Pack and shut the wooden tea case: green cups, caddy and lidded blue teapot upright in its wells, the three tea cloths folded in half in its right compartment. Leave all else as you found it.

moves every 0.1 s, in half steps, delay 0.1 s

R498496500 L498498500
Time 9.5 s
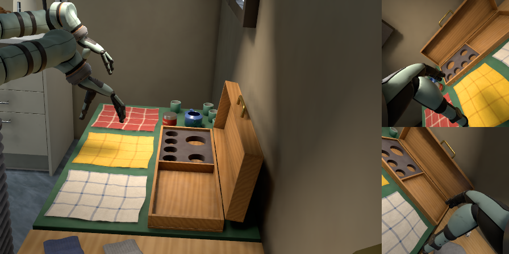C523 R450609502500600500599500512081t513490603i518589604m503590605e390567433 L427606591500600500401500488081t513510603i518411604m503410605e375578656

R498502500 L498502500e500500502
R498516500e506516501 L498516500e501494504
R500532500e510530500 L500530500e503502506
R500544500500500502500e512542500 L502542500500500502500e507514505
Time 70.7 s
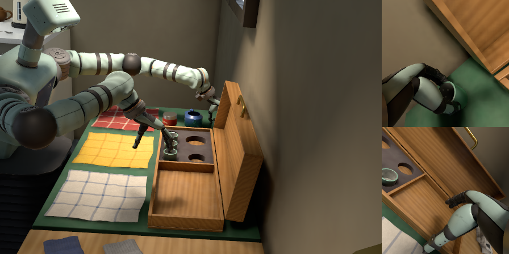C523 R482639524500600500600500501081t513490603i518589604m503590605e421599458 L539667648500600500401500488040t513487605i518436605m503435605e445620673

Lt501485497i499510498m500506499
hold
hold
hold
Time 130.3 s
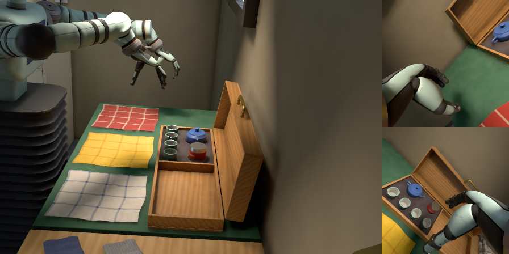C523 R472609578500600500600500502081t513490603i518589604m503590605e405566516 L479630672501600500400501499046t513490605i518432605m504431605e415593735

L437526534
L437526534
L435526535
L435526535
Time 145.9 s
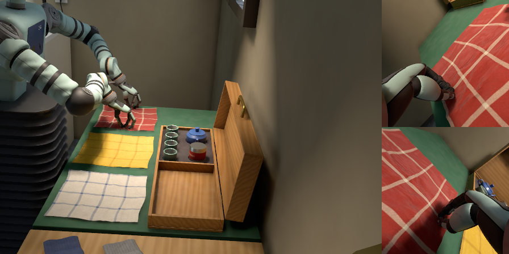C523 R443675639501600500600499499007t513536602i517546604m504567604e420623564 L444674690500600500400500501002t513466605i518460605m503442605e385611754

L500500500
Lt501486496m500502500
hold
Lt502487496
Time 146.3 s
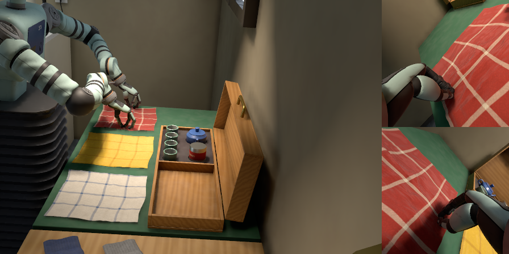C523 R443675639501600500600499499007t513536602i517546604m504567604e420623564 L444674690500600500400500501000t511464605i518460605m503445605e385611754

Lt502487496i498507497m500502500
Rt501510496i500493498m500494500 Lt503478491i498513494m501504498
Rt503521489i500486494m500490499 Lt505467483i497521489m501508497
R496500499t504525485i499482491m500487498 L498500500t508463478i497525485m501510496
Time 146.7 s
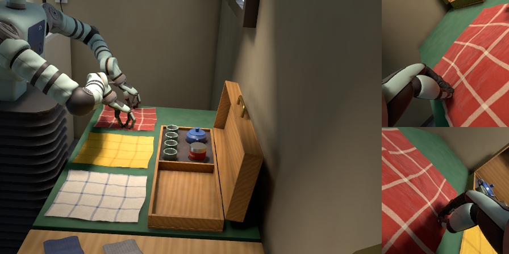C523 R444675639501600500600499499003t513540601i519545604m504566604e420623564 L444675690500600500400500501000t508458603i517462604m504447604e385611754

Rt504523485i498482490 L498500498
R498496498500500500500t500484507i498507503m500502501 L498496498m500510496
Rt501479510i500507506m500503502
hold
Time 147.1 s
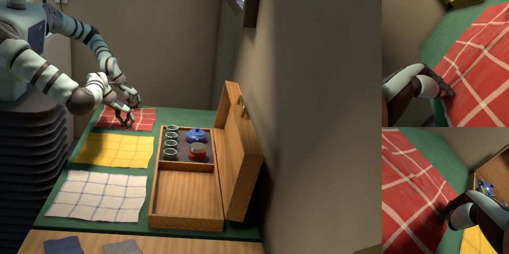C523 R443674639501600500600499499000t510544599i517540603m504561604e420623564 L444675690500600500400500501000t508456603i517468602m504446604e385611754

Ri500501502
Rt503496501i500497499m500501500
Rt503515495i499490496m500495499
Rt505527486i498482490m500491497 L498496498
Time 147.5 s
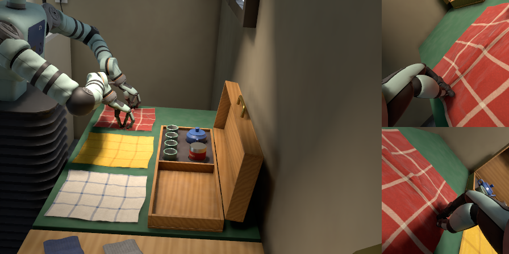C523 R443674639500600500600500499004t511534604i518540605m504560605e420623564 L444675690500600500400500501000t508456602i517468601m503446604e385611754

R498494498t506534480i497478487m500488496 L498494498i497516489
R498488498 L498488498
R498482498t507521486 L498480498
R498478498i498487492 L500478498
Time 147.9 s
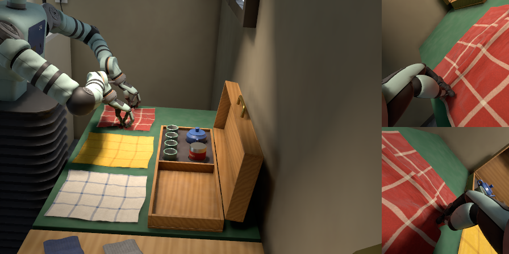C523 R443673639500600500600500499000t510546599i517532601m503555603e420623564 L444672690500600500400500501000t508455602i517468602m503446604e385610754

R498478498 L500478498
R498478498i498487491 L498478498
R500478498t507521487i498485490m501492498 L498478498
R500478498 L498478498
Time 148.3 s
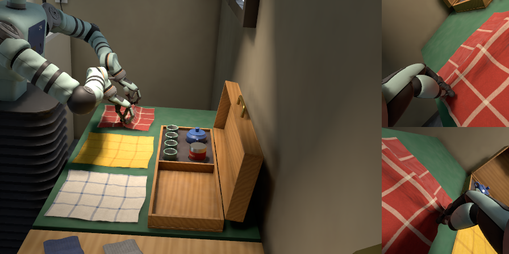C523 R443668639500600500600500499000t509546599i517532601m503555603e421622564 L444668690500600500400500501000t508455602i517468602m503446604e386608755

R498478498 L498478498
R497482496m500491497 L500482498
R498488498t507521486 L500486498
R498492498 L498490500
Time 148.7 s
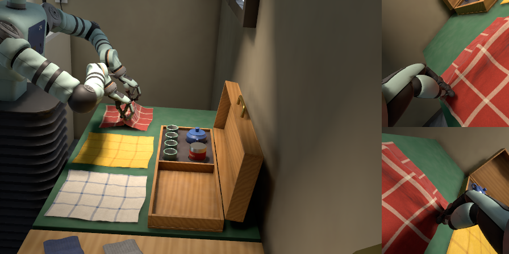C523 R443665639500600500600500499000t509546599i517532601m503556604e422621564 L444665690500600500400500501000t508455602i517468602m503446604e386606755

L498494500
hold
hold
R500492498 L498492498
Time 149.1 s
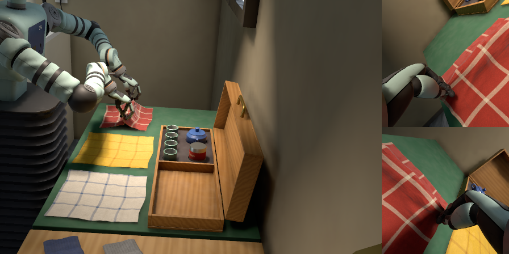C523 R443665639500600500600500499000t509546599i517532601m503556604e422621564 L444665690500600500400500501000t508455602i517468601m503446604e386606755

R500484498 L498484498
R498474498 L500474498
R498464498 L498466498
R497462496e512480500 L498462498
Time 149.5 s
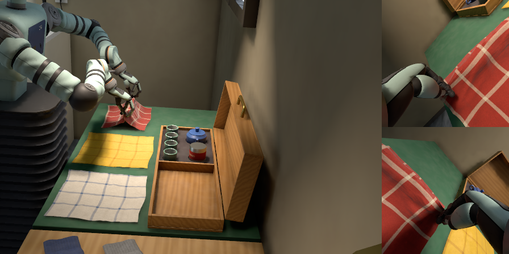C523 R443660639500600500600500499000t509546599i517532601m503556604e423619564 L444660690500600500400500501000t508455602i517468601m503446604e387603756

R497460496 L498460498
R498460498 L500460498
R500460498 L500460498
R501462496 L501460496
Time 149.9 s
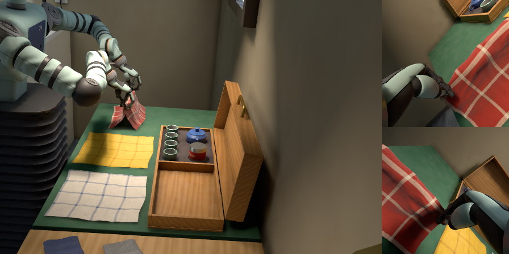C523 R444651639500600500600500499000t509546599i517532601m503556604e425614564 L444652690500600500400500501000t508455602i517468601m503446604e388598757

R505462493 L505460491
R508462489 L509464491
R510466486 L512466488
R514468486 L514466486
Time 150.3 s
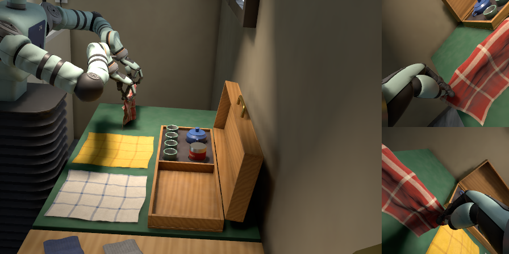C523 R446644637500600500600500499000t509546599i517532601m503556604e427609563 L446644688500600500400500501000t508455602i517468601m503446604e391594756

R518470483 L516468483
R519470481 L517470481
R517472481 L520472483
R519472481 L519472481
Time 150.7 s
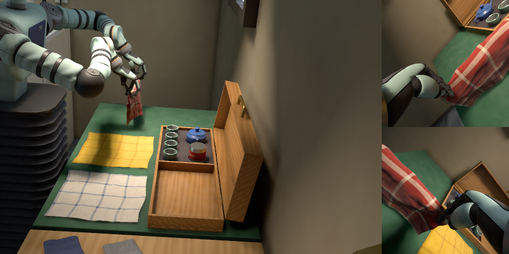C523 R450638634500600500600500500000t509546599i517532601m503556604e428606559 L451638685500600500400500501000t508455602i517468601m503446604e396593753

R520472483 L519472481
R519472481 L520472483
R517472481 L518472483
R512480486 L512478486
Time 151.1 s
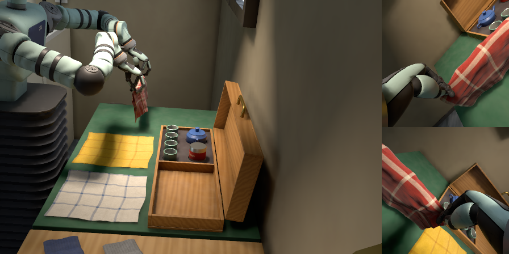C523 R455632630500600500600500500000t509546599i517532601m503556604e429602556 L455632681500600500400500501000t508455602i517468601m503446604e401591750

R507486491 L507486493
hold
L498496498
hold
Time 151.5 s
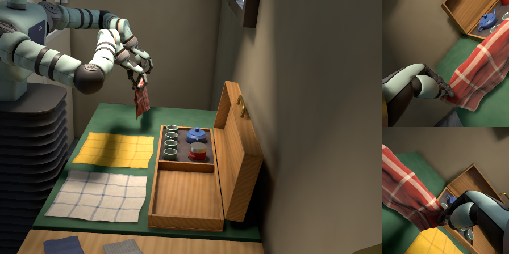C523 R456631629500600500600500499000t509546599i517532601m503556604e429601555 L457631680500600500400500501000t508455602i517468601m503445604e402591749

hold
hold
hold
hold
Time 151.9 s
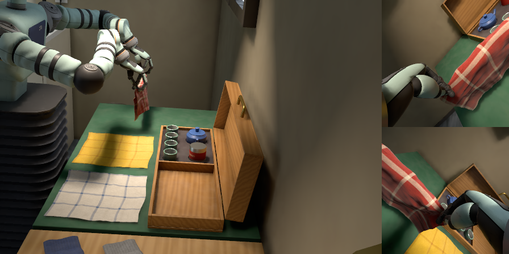C523 R456631629500600500600500499000t509546599i517532601m503556604e429601555 L457631680500600500400500501000t508455602i517468601m503445604e402591749

hold
hold
hold
hold
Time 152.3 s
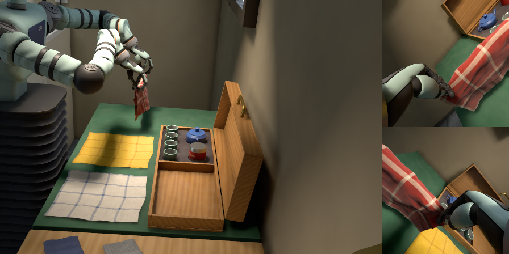C523 R456631629500600500600500499000t509546599i517532601m503556604e429601555 L457631680500600500400500501000t508455602i517468601m503445604e402591749

hold
hold
hold
hold
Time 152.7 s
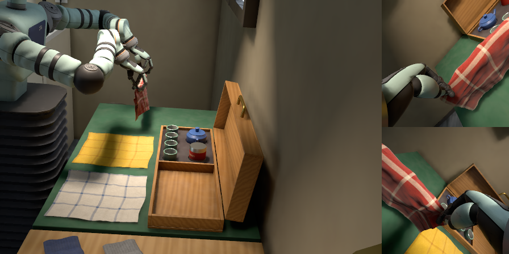C523 R456631629500600500600500499000t509546599i517532601m503556604e429601555 L457631680500600500400500501000t508455602i517468601m503445604e402591749

hold
hold
B500499500
B500493500
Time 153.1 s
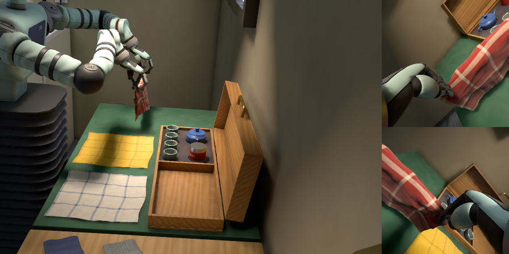C523 R456631629500600500600500499000t509546599i517532601m503556604e429601555 L457631680500600500400500501000t508455602i517468601m503445604e402591749

B500484500
B500474500
B500465499
B500457499
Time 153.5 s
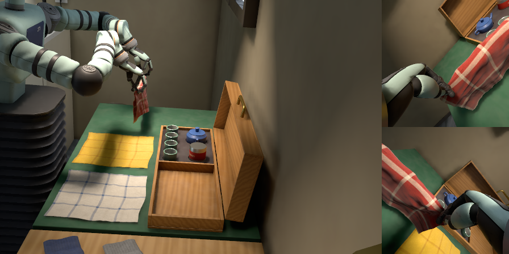C523 R456631618500600500600500499000t509546599i517532601m503556604e428601544 L457631669500600500400500501000t508455602i517468601m503445604e403591737

B500450500
B500443500
B500438499
B500436499
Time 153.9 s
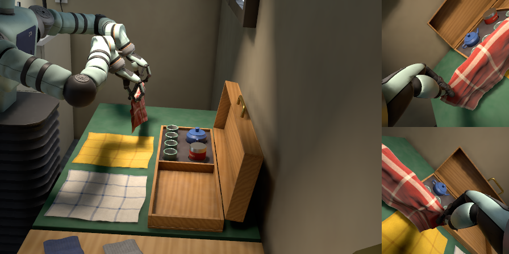C523 R457631593500600500600500499000t509546599i517532601m503556604e429601519 L457631644500600500400500501000t508455602i517468601m503445604e404591713

B500434499
B500434499
B500435499
B500438500
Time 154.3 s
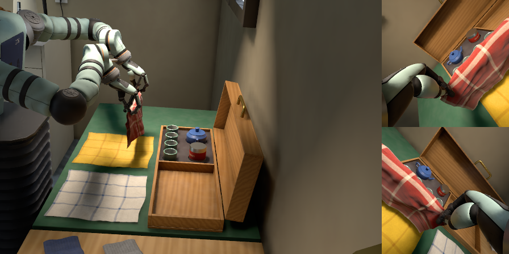C523 R457631563500600500600500499000t509546599i517531601m503556604e429601490 L458631614500600500400500502000t508455602i517468601m503445604e404591683

B500442500
B500448499
B500455499
B500463500
